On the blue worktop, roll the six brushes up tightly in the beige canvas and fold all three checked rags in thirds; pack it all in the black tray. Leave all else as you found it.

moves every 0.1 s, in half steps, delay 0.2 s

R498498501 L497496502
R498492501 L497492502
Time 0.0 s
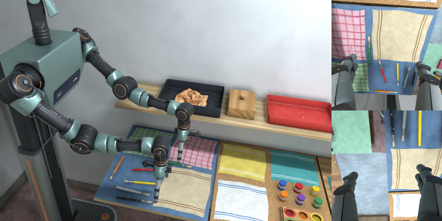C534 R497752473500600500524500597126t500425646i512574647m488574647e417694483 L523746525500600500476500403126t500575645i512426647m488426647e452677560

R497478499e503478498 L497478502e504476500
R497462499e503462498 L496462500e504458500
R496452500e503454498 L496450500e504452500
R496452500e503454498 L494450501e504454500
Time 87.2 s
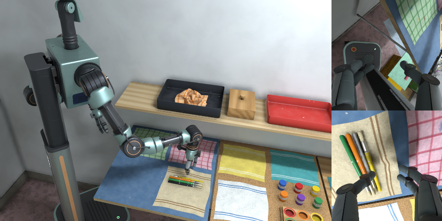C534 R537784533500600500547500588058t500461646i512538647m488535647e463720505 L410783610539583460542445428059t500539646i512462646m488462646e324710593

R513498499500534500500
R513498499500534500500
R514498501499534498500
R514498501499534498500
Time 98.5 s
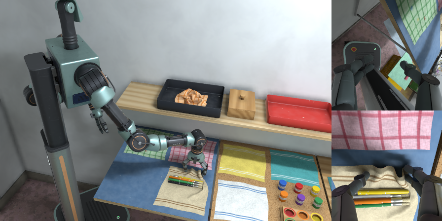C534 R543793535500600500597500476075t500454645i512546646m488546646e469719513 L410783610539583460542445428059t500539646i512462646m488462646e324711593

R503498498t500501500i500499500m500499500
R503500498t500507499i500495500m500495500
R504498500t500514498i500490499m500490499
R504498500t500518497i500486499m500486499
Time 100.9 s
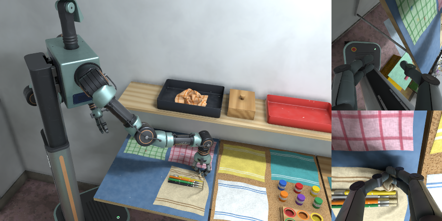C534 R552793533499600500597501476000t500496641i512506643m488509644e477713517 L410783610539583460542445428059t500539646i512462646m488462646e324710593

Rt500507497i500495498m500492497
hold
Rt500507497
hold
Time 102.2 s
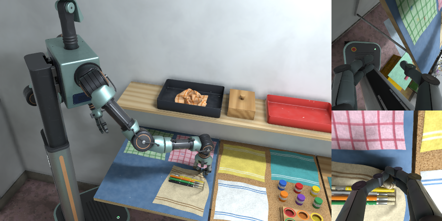C534 R553788530505598521597500477000t500497642i512504644m488508646e473713503 L410783610539583460542445428059t500539646i512462646m488462646e324711593

R490480476533500493500
R490482476533500493500
R492486474533500493500
R492488474533500493500
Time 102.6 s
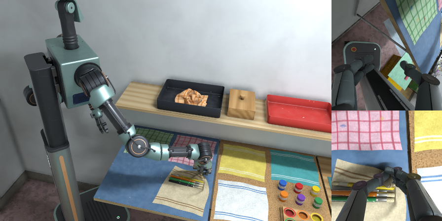C534 R551784526510590542597500477000t500497643i512504644m488508646e469711490 L410783610539583460542445428059t500539646i512462646m488462646e324711593

R491494473532500491500
R491496473532500491500
R491500473533502493500
R491502477529500495500
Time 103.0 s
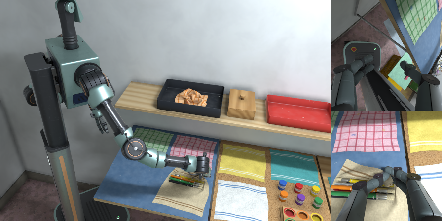C534 R550782521515577563597500477000t500497642i512504644m488508646e467708484 L410783610539583460542445428059t500539646i512462646m488462646e324711593

R495500487518500494500
hold
hold
R498498501500500500500
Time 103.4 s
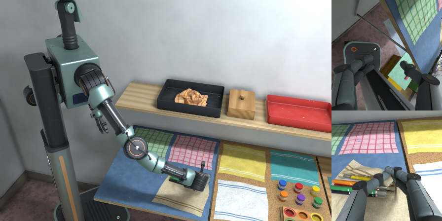C534 R549782517518564575597500476000t500497642i512504644m488508646e469707486 L410783610539583460542445428059t500539646i512462646m488462646e324711593

hold
hold
hold
hold
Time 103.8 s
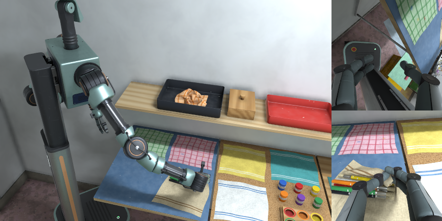C534 R549782517518564575597500476000t500497642i512504644m488508646e469707486 L410783610539583460542445428059t500539646i512462646m488462646e324710593

hold
R497498502
hold
hold
R498496501
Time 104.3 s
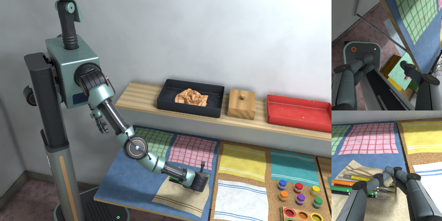C534 R549782517518564575597500476000t500497642i512504644m488508646e469708486 L410783610539583460542445428059t500539646i512462646m488462646e324711593

hold
R500496507494500501500
R501494518480500505500
R503492526472500507500
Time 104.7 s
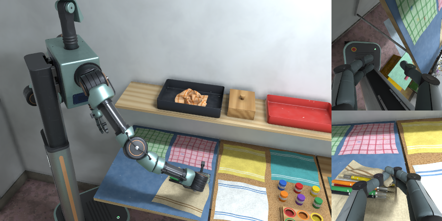C534 R549782517518566573597500476000t500497642i512504644m488508646e469708485 L410783610539583460542445428059t500539646i512462646m488462646e324711593

R505494529467500507500
R505498532467500507500
R506502531469500506500
R506506527470500508500
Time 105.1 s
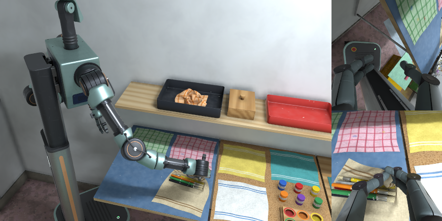C534 R550782523514581556597500476000t500497642i512504644m488508646e467709486 L410783610539583460542445428059t500539646i512462646m488462646e324711593

R504508528468500509500
R503512526467500507500
R504514523469500506500
R503516521469500506500
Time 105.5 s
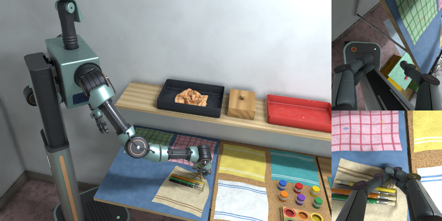C534 R552785528508593536597501476000t500497643i512504644m488508646e470712495 L410783610539583460542445428059t500539646i512462646m488462646e324710593

R502518520469500506500
R502518515472500507500
R502516511475500505500
R501516509479500503500
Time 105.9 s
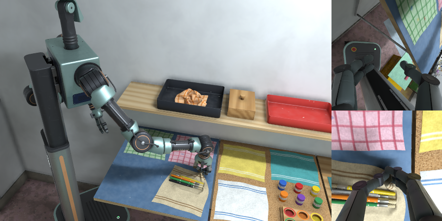C534 R553789532503599515597501476000t500497643i512504644m488508646e475713508 L410783610539583460542445428059t500539646i512462646m488462646e324710593

R498514508480500505500
R498508504486500504500
R497504502
R494500501t500508496i500495498m500491496
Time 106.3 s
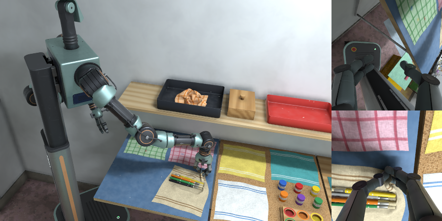C534 R553792533500600501597500476000t500497643i512504644m488508646e478712517 L410783610539583460542445428059t500539646i512462646m488462646e324710593

R490498503t500501499i500500499m500495498
R488498503t500491502i500507501m500503500
R489498502t500489503i500509502m500505501
R492496502t500485503i500511502m500509501
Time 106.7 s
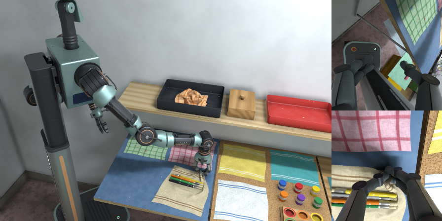C534 R552793533500600501597500476000t500495643i512506644m488508646e476714517 L410783610539583460542445428059t500539646i512462646m488462646e324710593

R492498502t500491501m500507501
R492498502t500492501i500507501m500507501
R491498501t500495500m500504500
R491498501t500493500i500505500m500507500
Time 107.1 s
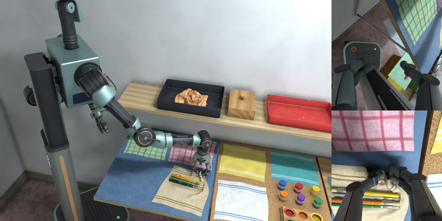C534 R550793534500600501597500476017t500482645i512516646m488516647e475714516 L410783610539583460542445428059t500539646i512462646m488462646e324710593

R492498502t500494500i500504500m500506500
R492498502t500492500i500506500m500509500
R492498502t500497500m500505500
R491498501t500497500i500506500m500507500
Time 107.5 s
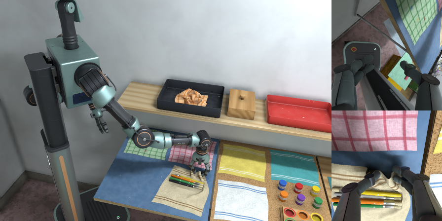C534 R549793534500600501597500476030t500475645i512521647m488523646e474715515 L410783610539583460542445428059t500539646i512462646m488462646e324711593

R492498502t500498500i500504500
R492498502t500496500i500505500m500507500
R492498502m500506500
R491498501t500495500i500505500m500508500
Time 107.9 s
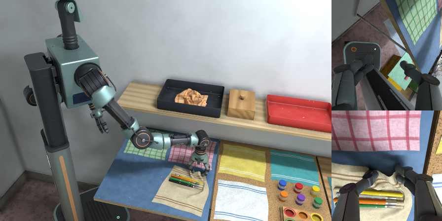C534 R548793534500600501597500476039t500472645i512527647m488529646e473716515 L410783610539583460542445428059t500539646i512462646m488462646e324711593

R491498501
R493498500t500494500i500506500m500508500
R494498501t500496500
R492498502t500494500i500506500m500507500
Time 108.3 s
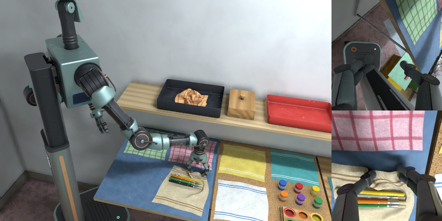C534 R546793534500600501597500476050t500467645i512532647m488536646e471717514 L410783610539583460542445428059t500539646i512462646m488462646e324710593

R492498502
R492498502t500494500i500506500m500506500
R492498502t500495500i500504500m500503500
R492498502t500492500i500506500m500505500
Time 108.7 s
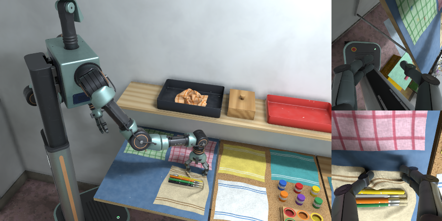C534 R545793535500600501597500476061t500462645i512538647m488543646e470718513 L410783610539583460542445428059t500539646i512462646m488462646e324710593

R492498502t500495500m500503500
R491498501t500493500i500506500m500505500
R491498501m500504500
hold
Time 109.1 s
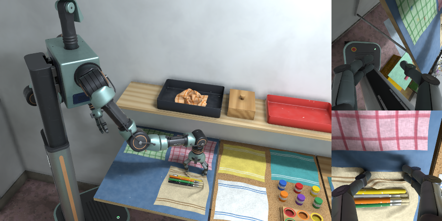C534 R544793535500600501597500476073t500455645i512543647m488546646e469719513 L410783610539583460542445428059t500539646i512462646m488462646e324710593

R496498500
Rm500499500
Rm500498500
Rm500497500
hold
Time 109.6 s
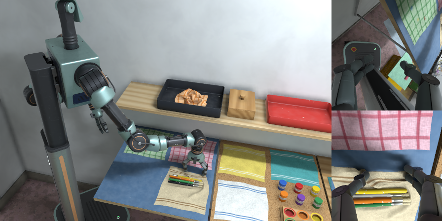C534 R543793535500600501597500476077t500452645i512546647m488547646e468719512 L410783610539583460542445428059t500539646i512462646m488462646e324710593

Rt500500501m500498501
Rm500498501
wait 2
R504500500t500502500i500498500m500498500
R510500501t500501500i500499500m500499500
R512500505t500500499i500501500m500502500
R513500506t500498499i500503500m500504500
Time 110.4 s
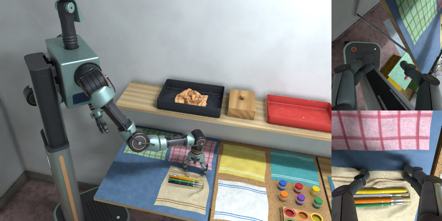C534 R544793535500600501597500476075t500453646i512546647m488544647e469718513 L410783610539583460542445428059t500539646i512462646m488462646e324710593

R514500504
R514498504m500504500
R514498504
R514498504
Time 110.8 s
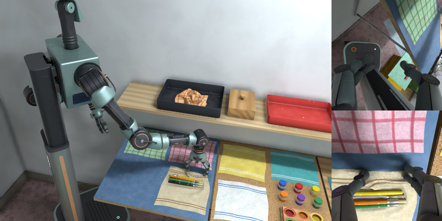C534 R547793536500600501597500476079t500451645i512548647m488547647e472717516 L410783610539583460542445428059t500539646i512462646m488462646e324710593

R512498505m500502500
R512498505
R512498505
R511498503
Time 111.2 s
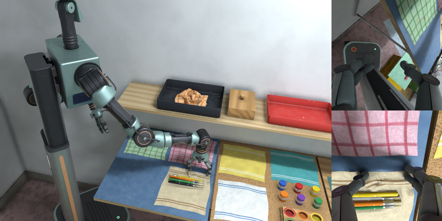C534 R550793537500600501597500476080t500451645i512548647m488548647e476714518 L410783610539583460542445428059t500539646i512462646m488462646e324710593

R511498503
R511498503
R506492503
R500484500t500504500i500496500m500496500
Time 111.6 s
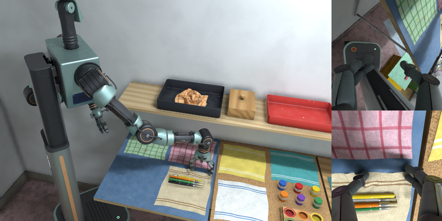C534 R553793537500600501597500476080t500451645i512548647m488549647e479712521 L410783610539583460542445428059t500539646i512462646m488462646e324710593

R498476497502504499500t500505500m500495500
R496474493506506499500i500496500m500495500
R497482495
R498492497502502499500t500510500i500492500m500492500
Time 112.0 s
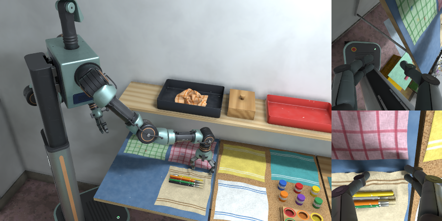C534 R554789537500600502597500474073t500455645i512545647m488546647e478713518 L410783610539583460542445428059t500539646i512462646m488462646e324710593

Rt500503500i500497500m500497500
R498498501t500498500i500500499m500499500
Ri500503500m500503500
hold
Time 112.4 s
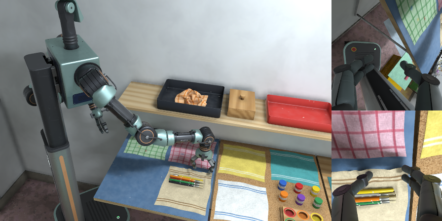C534 R554788537501600504596500473063t500461645i512540647m488540647e477713517 L410783610539583460542445428059t500539646i512462646m488462646e324710593

R492496498500504500500t500510500i500491500m500491500
R485494495501514502500t500512500i500488500m500488500
R481490490503524501500t500512500i500488500m500488500
R476488491503530501500t500512500i500488500m500488500
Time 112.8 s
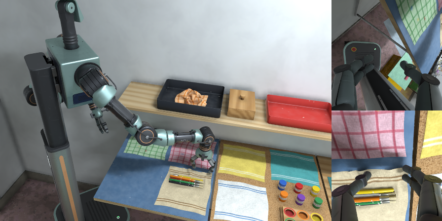C534 R553788537501600504596500471061t500461645i512539647m488539647e476714516 L410783610539583460542445428059t500539646i512462646m488462646e324710593

R474490492503534501500t500512500i500488500m500488500
R478494494500538500500t500512500i500488500m500488500
R483498498498540501500t500512500i500488500m500488500
R485498502499540503500t500502499i500498499m500498499
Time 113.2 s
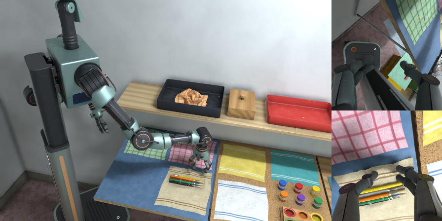C534 R548786535501600505586502449031t500476645i512524647m488524647e471717510 L410783610539583460542445428059t500539646i512462646m488462646e324710593

R486498504499538503500t500507498i500494498m500494498
R485498502498538501500t500502500i500497500m500497500
R482500501498540501500t500506499i500495499m500495499
R482500501498540501500t500510497i500492498m500492498
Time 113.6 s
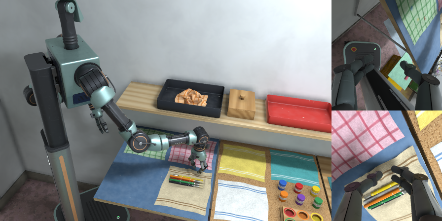C534 R545786535501600504567502426016t500484644i512517646m488516646e469718509 L410783610539583460542445428059t500539646i512462646m488462646e324711593

R485498502498538501500t500499500i500501500m500501500
R485498502498538501500t500503499i500497499m500497499
R485498502498540501500t500496503i500501502m500501502
R485500502499540503500t500502500i500499500m500499500
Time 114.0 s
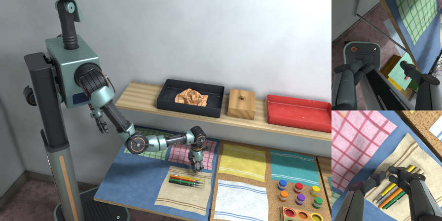C534 R542787535501600502543501410006t500489643i512512645m488512645e466719509 L410783610539583460542445428059t500539646i512462646m488462646e324711593

R485500502501540502500t500507497i500495498m500495498
R485498502498538501500t500501500i500499500m500499500
R485498502498538501500t500496502i500501502m500501502
R485500502498538501500t500494503i500503502m500503502
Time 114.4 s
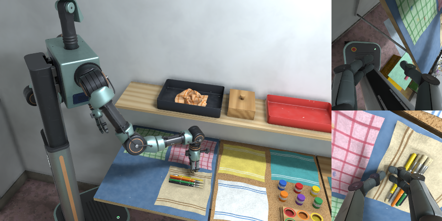C534 R539787535500600501514501401000t500492643i512510645m488510645e464720508 L410783610539583460542445428059t500539646i512462646m488462646e324711593

R487504501497534502500
R488508503491528501500
R490510503488522503500
R490510503489516502500
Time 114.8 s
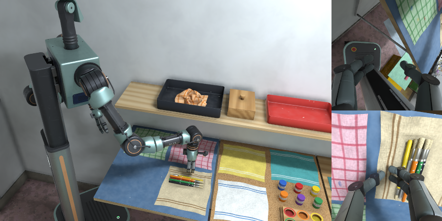C534 R537788535500600499488499401008t500487645i512512647m488512647e463722509 L410783610539583460542445428059t500539646i512462646m488462646e324710593

R494508501491510501500
R494506501492506502500
R498506501494502501500
R498506501494500501500
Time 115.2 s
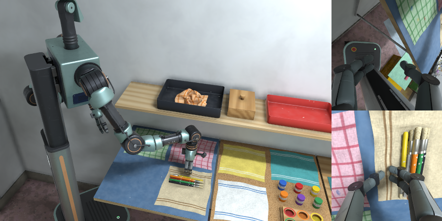C534 R535790536498600491477491403008t500487645i512512647m488512647e463722513 L410783610539583460542445428059t500539646i512462646m488462646e324710593

R498506501494498501500
R498504501494498501500
R498502501496500500500
hold
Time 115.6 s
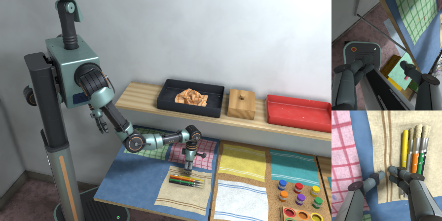C534 R535792536496599486477486404008t500487645i512512647m488512647e464722516 L410783610539583460542445428059t500539646i512462646m488462646e324710593

hold
hold
hold
R498500497504500500500t500497500i500502500m500502500
R497500495508500498500t500494500i500504500m500504500
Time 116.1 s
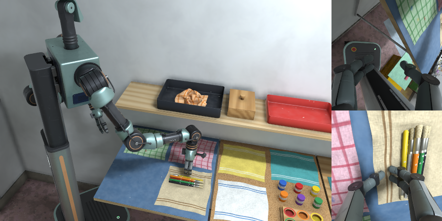C534 R535792536496599485477485404008t500487645i512512647m488512647e464722517 L410783610539583460542445428059t500539646i512462646m488462646e324710593

R496500493508500498500
R498500492t500493501i500504500m500504500
R497500495503500498500t500493501i500504500m500504500
R497500495t500492501i500505500m500505500
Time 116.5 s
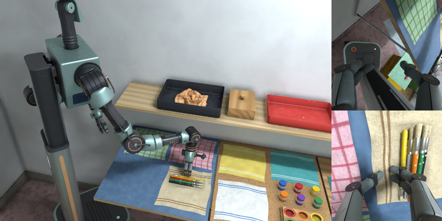C534 R535792535497599490477490403016t500483645i512516647m488516647e463722513 L410783610539583460542445428059t500539646i512462646m488462646e324711593

R497500495503500501500t500492501
R499500494503500501500t500491501i500505500m500505500
R499500494502500499500t500492500
R497500495502500499500t500491500i500505500m500505500
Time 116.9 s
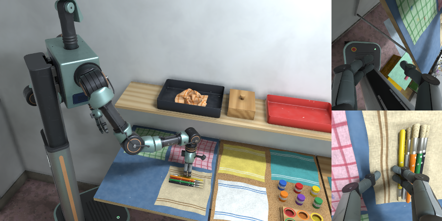C534 R535792534498600492477492403027t500476645i512520647m488520646e462722511 L410783610539583460542445428059t500539646i512462646m488462646e324710593

R495500496
R497500495502500499500t500493500i500505500m500505500
R497500495i500505500m500505500
R497500495t500494500i500507500m500506500
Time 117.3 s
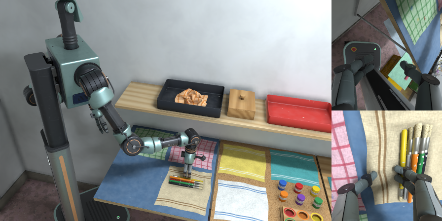C534 R534792533498600494477494403039t500469645i512525646m488525646e462722509 L410783610539583460542445428059t500539646i512462646m488462646e324711593

R498500497502500499500t500496501i500505500
R497500495t500495501i500505500m500504500
R497498495i500502500
R497500495t500494500i500504500m500504500
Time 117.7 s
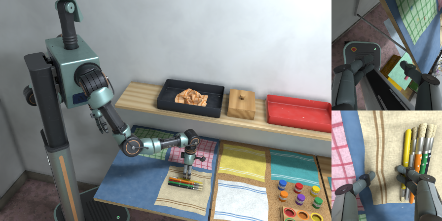C534 R534792531499600495477495403048t500465645i512531646m488530646e461722507 L410783610539583460542445428059t500539646i512462646m488462646e324710593

R499500494500500500500i500503500
Rt500497500m500503500
Rm500503500
Rt500500501
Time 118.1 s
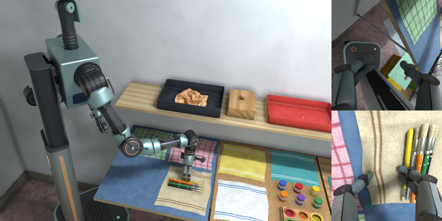C534 R534792530499600495477495403056t500461645i512534646m488533646e461722506 L410783610539583460542445428059t500539646i512462646m488462646e324710593

Rt500501500
R499500498500500500500
Rt500502500m500500501
hold
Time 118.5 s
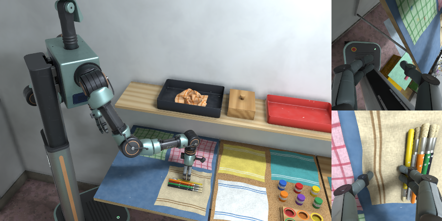C534 R534792530499600495477495403056t500461645i512534646m488535646e461722506 L410783610539583460542445428059t500539646i512462646m488462646e324710593

R497498499t500503500
Rt500503501
hold
Rm500500499
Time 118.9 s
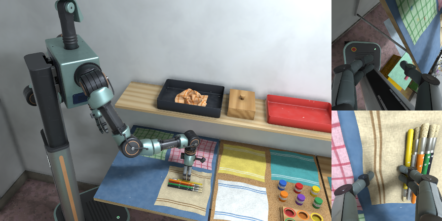C534 R534792530499600495477495403053t500464645i512534646m488534647e461722506 L410783610539583460542445428059t500539646i512462646m488462646e324711593

hold
Rt500497500i500504501m500504500
R498500497500500500500i500504500m500504500
R496500493t500496499
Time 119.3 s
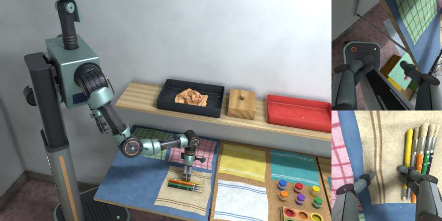C534 R534792530499600495477495403053t500464646i512535647m488535646e461722506 L410783610539583460542445428059t500539646i512462646m488462646e324710593

R496500493t500494499i500505500m500504500
R497500495t500494499i500505500m500504500
R497500495502500499500t500493500i500506500m500506500
R497498495t500494500i500505500
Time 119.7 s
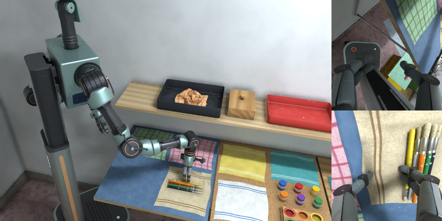C534 R534792529499600496477495403063t500459645i512539647m488539647e460722505 L410783610539583460542445428059t500539646i512462646m488462646e324711593

R497498495t500493500i500505500m500505500
R498498497t500493500i500505500m500505500
R498498497t500494500i500503500
R498498497t500493500i500504500m500504500
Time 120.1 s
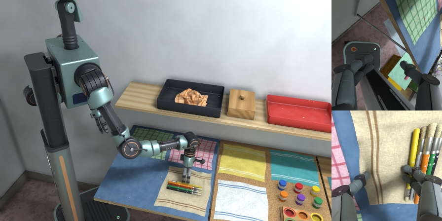C534 R533793528499600496477496403075t500452645i512545647m488544647e460722503 L410783610539583460542445428059t500539646i512462646m488462646e324710593

R498498497m500503500
R498498497t500494500i500504500m500505500
R497498495t500499500
R497498495t500499500i500504500m500505500
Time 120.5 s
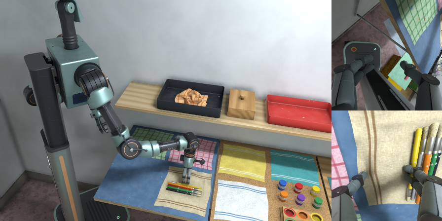C534 R533793527499600496477496403085t500446645i512548647m488548647e460721502 L410783610539583460542445428059t500539646i512462646m488462646e324710593

R497498495502500499500
Rt500501500
R498490501
R499482503t500499500i500503500m500502500
